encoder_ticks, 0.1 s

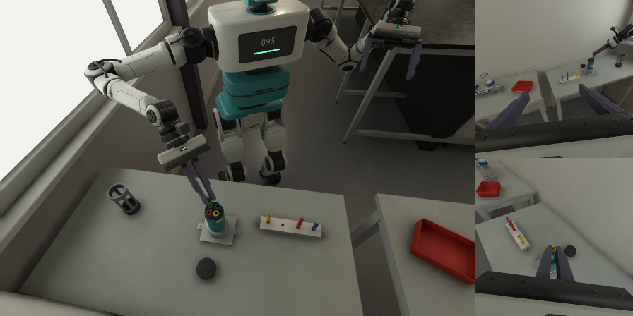R joints 62 81 -64 120 -114 47 26, 541 -317 962, 69 23 -68, 32 -95 1, 12. L joints -13 47 65 134 -72 89 -14, 352 331 1113, 70 -57 -42, -62 -78 2, 128. Torso joints 336. Base. Camera 842 -303 1487, -61 15 -78, 29 96 -4
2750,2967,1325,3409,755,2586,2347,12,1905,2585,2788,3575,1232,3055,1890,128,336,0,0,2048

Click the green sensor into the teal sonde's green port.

2742,2958,1318,3397,753,2587,2342,0,1905,2588,2784,3574,1229,3052,1891,128,336,0,0,2048
